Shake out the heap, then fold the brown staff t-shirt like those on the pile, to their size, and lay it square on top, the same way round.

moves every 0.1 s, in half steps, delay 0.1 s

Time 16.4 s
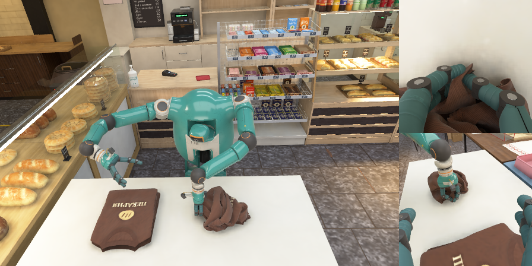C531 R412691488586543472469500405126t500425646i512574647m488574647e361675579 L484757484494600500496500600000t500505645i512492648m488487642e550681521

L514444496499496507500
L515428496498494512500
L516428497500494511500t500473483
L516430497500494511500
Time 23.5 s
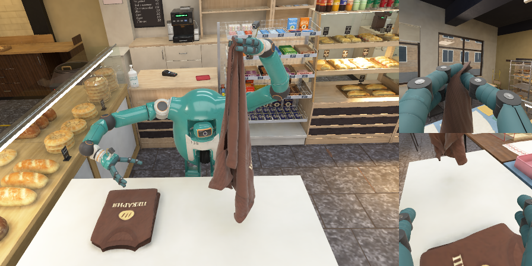C531 R412691488586543472469500405126t500425646i512574647m488574647e362675579 L524544468441469426422500562000t500502645i512490650m488487643e585622545

L500484500
hold
hold
hold
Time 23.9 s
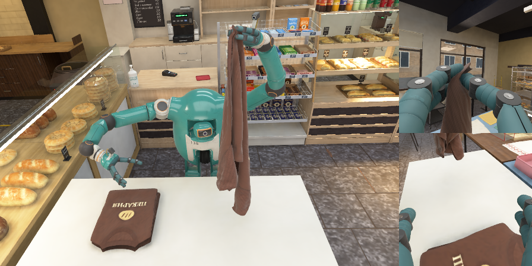C531 R412692488586543472469500405126t500425646i512574647m488574647e362675579 L524539468442466426421500561000t500502645i512490650m488487643e584621545

hold
hold
hold
hold
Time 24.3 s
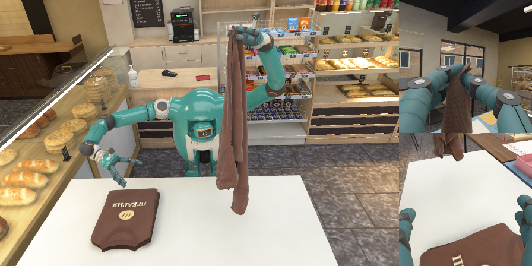C531 R412691488586543472469500405126t500425646i512574647m488574647e362675579 L524539468442466426421500561000t500502645i512490650m488487643e584621545

L500554500
L500610500
L502602498
L499544504498502500500
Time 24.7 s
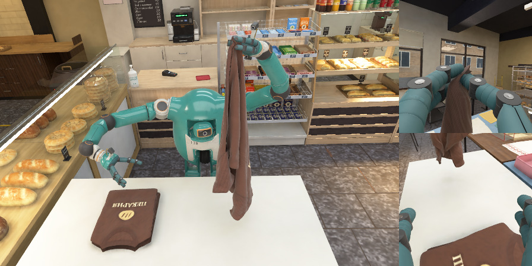C531 R412692488586543472469500405126t500425646i512574647m488574647e361675579 L524554467443466425420500561000t500502645i512490650m488487643e596630545

L495478505
L498424500500500500500
L500394498
L500394498502500500500
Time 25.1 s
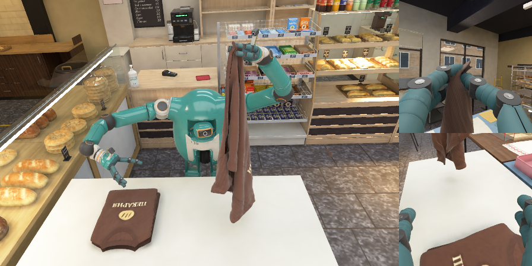C531 R412691488586543472469500405126t500425646i512574647m488574647e361675579 L524546468442465426421500561000t500502645i512490650m488487643e588623545

L498434498
L500480500
L505538497
L506584499
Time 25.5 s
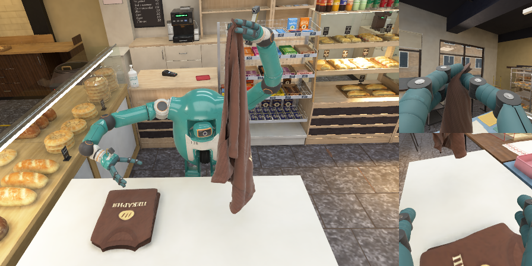C531 R412692488586542472469500405126t500425646i512574647m488574647e362675579 L523535468442466426421500562000t500502645i512490650m488487643e583620545

L504610501
L499598504
L495556503
L496504501
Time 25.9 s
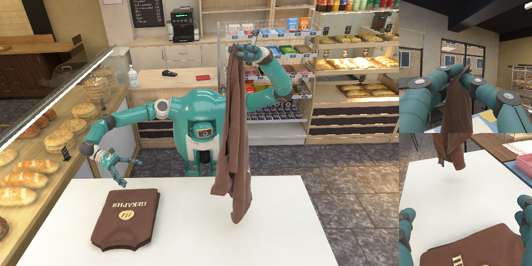C531 R412691488586543472469500405126t500425646i512574647m488574647e362675579 L524556468443466425421500561000t500502645i512490650m488487643e597631546

L498444500
L500402500
L500386500
L498414500
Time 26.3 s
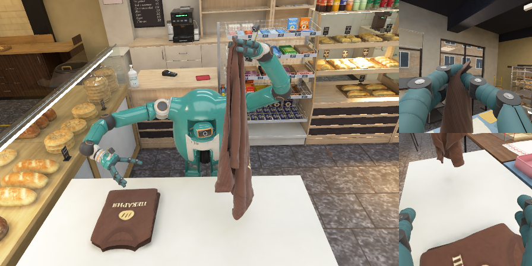C531 R412691488586543472469500405126t500425646i512574647m488574647e362675579 L524542468442466426421500561000t500502645i512490650m488487643e584621545

L498460500
L502502498
L504528499
L502532498
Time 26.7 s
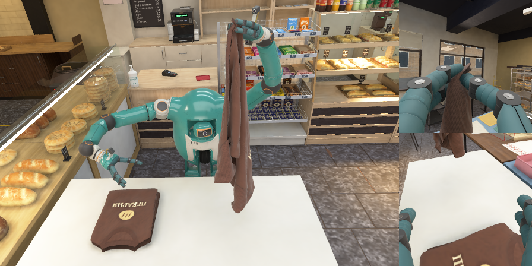C531 R412692488586543472469500405126t500425646i512574647m488574647e362675579 L523536468442466426421500561000t500502645i512490650m488487643e582619545

hold
L498502502
L498500502
hold
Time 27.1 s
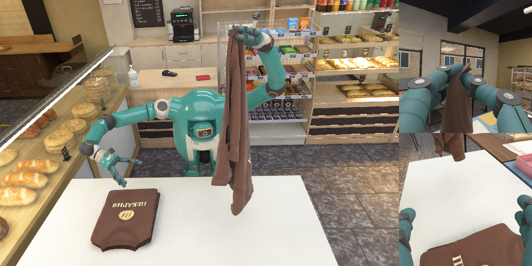C531 R412691488586542472469500405126t500425646i512574647m488574647e361675579 L523539468442466426421500561000t500502645i512490650m488487643e584621545

hold
hold
hold
hold
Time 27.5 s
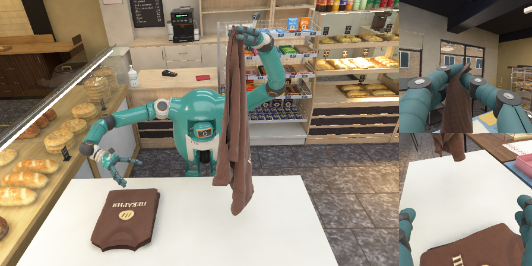C531 R412691488586543472469500405126t500425646i512574647m488574647e362675579 L524539468442466426421500561000t500502645i512490650m488487643e584621545

hold
hold
hold
hold
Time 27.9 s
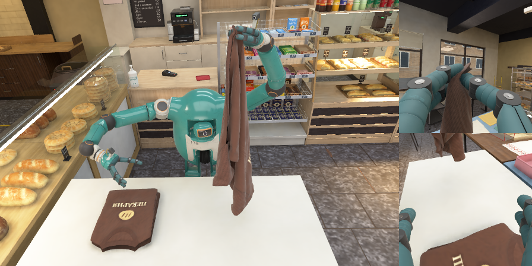C531 R412691488586543472469500405126t500425646i512574647m488574647e362675579 L524539468442466426421500561000t500502645i512490650m488487643e584621545

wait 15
R512482490497496485500t500503500i500497500m500497500e507524483
R524462478495494473500t500512500i500489500m500489500e518548467
R529456473494494468500i500488500m500488500e524560460
R529452473492494468500t500510499i500489499m500489499e530558459
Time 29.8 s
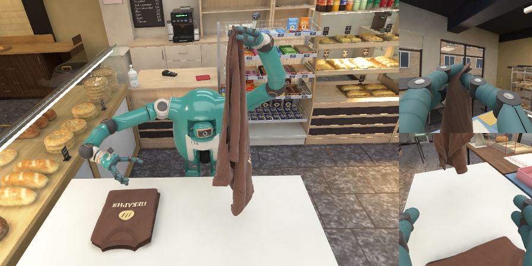C531 R416684484593527474473501404112t500435646i512564647m488564647e365683573 L524539468442466426421500561000t500502645i512490650m488487643e584621545

R531458475492494466500t500507499i500490499m500490499e535558456
R531452475492494466500t500506500i500489500m500489500e541552457
R531456475494494468500t500506500i500495500m500495500e547550454
R531454473494494468500t500506500i500494500m500494500e552546453
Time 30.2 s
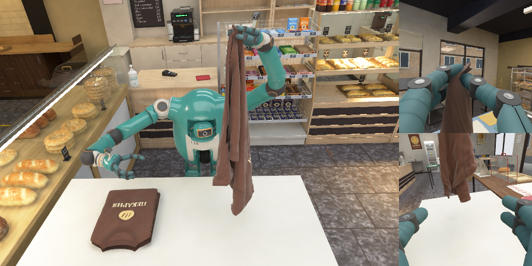C531 R423674479597503478477502403092t500443646i512552647m488552647e373695563 L524539468442466426421500561000t500502645i512490650m488487643e584621545

R531456473492494468500t500508500e556542451
R531456473492494466500t500503501i500493500m500493500e555532455
R531454475492494468500t500499500i500498500m500498500e554520459
R533452476492494468500t500502500e559518458
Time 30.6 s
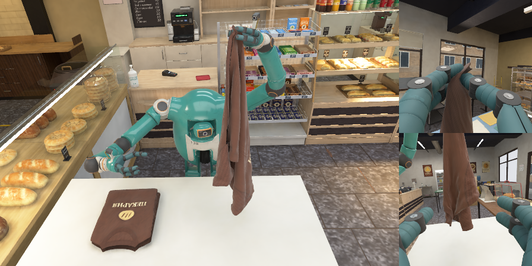C531 R429663474596478483483501402082t500448646i512547646m488547646e385701553 L524539468442466426421500561000t500502645i512490650m488487643e584621545

R533456474494494468500t500508500i500494500m500494500e561514458
R531460475496494469500t500503500i500501500m500501500e558510464
R519472485495498481500e537504478
hold
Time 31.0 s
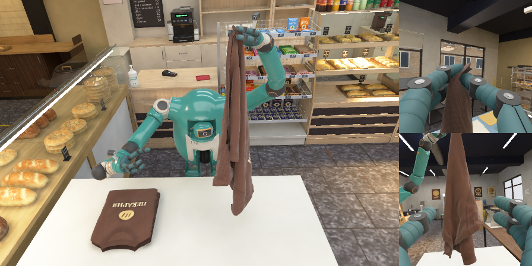C531 R435655469590458488486500401077t500452646i512546647m488546647e397703545 L524539468443466426421500561000t500502645i512490650m488487643e584621545

hold
R498502500500500500500
R500500500
hold
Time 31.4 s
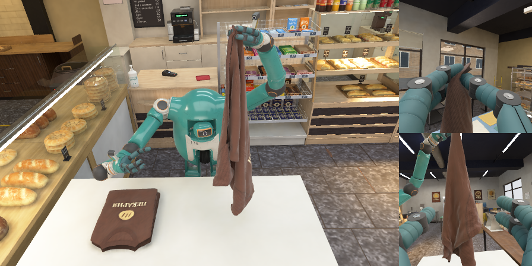C531 R435655469590458488486500401079t500451646i512548646m488548646e397703545 L523539468442466426421500561000t500502645i512490650m488487643e584621545

hold
hold
R500498500
R500498500
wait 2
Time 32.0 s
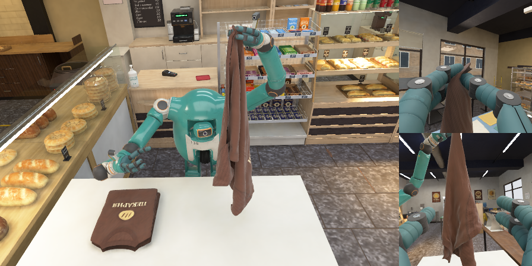C531 R435654469590458488486500401079t500451646i512548646m488548646e397703545 L524539468442466426421500561000t500502645i512490650m488487643e584621545

hold
hold
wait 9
R511512504500496498500t500504500i500495500m500495500 L497500506498508502500
R521526508501492496500 L494498511497514504500
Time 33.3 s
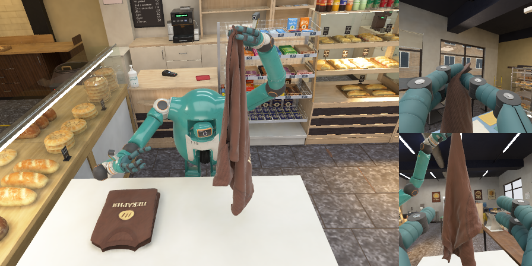C531 R435654469590458488486500401079t500451646i512548646m488548646e397704545 L523539468442466426421500562000t500502645i512490650m488487643e585621545

R525532507501492494500i500496500m500496500 L494498511497516504500
R525528509499492494500t500501500i500498500m500498500 L493496513497518504500
R525530509499492496500t500509499i500492500m500492500 L494498511497518504500
R527530509501492496500t500500499i500498500m500498500 L494498511497518504500
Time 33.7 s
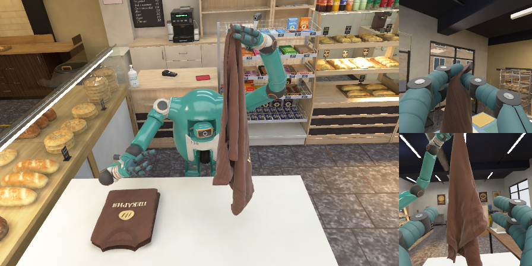C531 R441661471589454493493500400071t500455646i512543646m488543646e401709546 L522539471434463435430499571000t500502645i512490650m488487643e584624542

R527530509501492496500t500499500i500501500m500501500 L494498511497518504500
R525530509501490496500e529522497 L493498513497518504500
R525530509499490496500e531520496 L493498513497518504500
R527532507499492496500e525516499 L492498511497518504500
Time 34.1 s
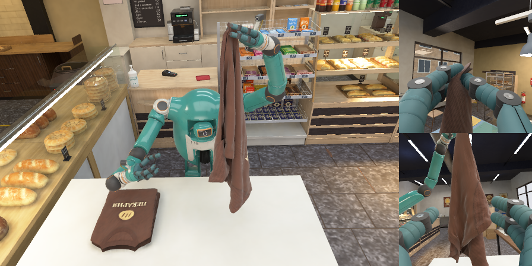C531 R446667473587452499499501400069t500456646i512542646m488542646e407714545 L520538474427460445440499580000t500502645i512490650m488487643e582627539

R525530509501492496500i500501500m500501500 L492496513497516506500
R525528509501492496500 L492498513497516506500
R525530509501492496500 L492500511497518504500
R527530509501492496500 L494498511497518504500
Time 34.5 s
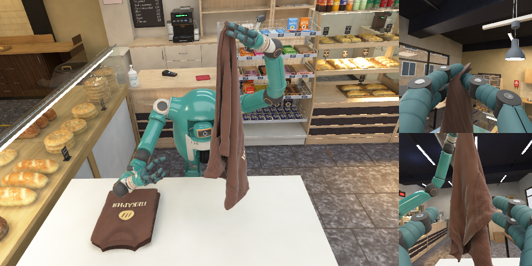C531 R452674475586449504505501400070t500456646i512542646m488542646e411717546 L519538477422456456451499587000t500502645i512490650m488487643e579629537

R525532509499492496500 L494498511497518504500
R525532509499492496500 L492498511497518504500
R525530507501492496500 L492498511497518504500
R527530509501490496500 L492500511497518504500
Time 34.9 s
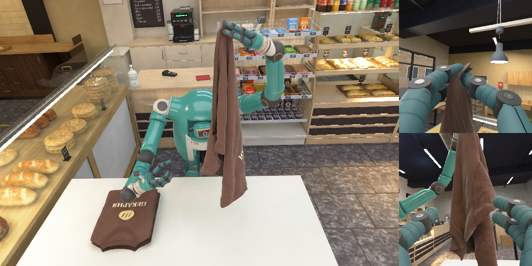C531 R457681477583446509511500401070t500456646i512543646m488543646e416719545 L517537479418453468464500593000t500502645i512490650m488487643e575629535

R527530509501490496500 L494498511497516506500
R525526509499492496500 L494498511499516504500
R513516505 L497498507500510502500
L497498506
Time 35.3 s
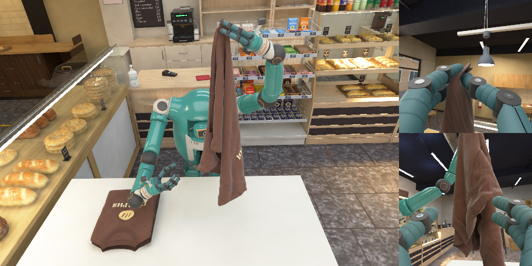C531 R462687479581443514517500402070t500456646i512543646m488543646e420720545 L516537482416450478475500597000t500502645i512490650m488487643e572630534

R500500502500500500500
hold
hold
hold
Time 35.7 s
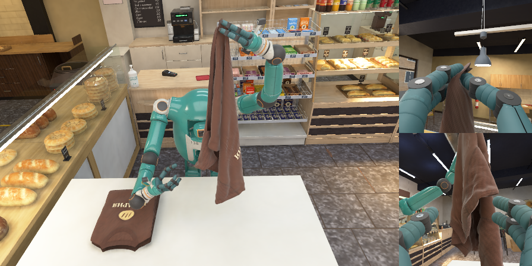C531 R462687479581443514517500402070t500456646i512543646m488543646e420720545 L516537482416450479475500597000t500502645i512490650m488487643e572630534

hold
hold
hold
hold
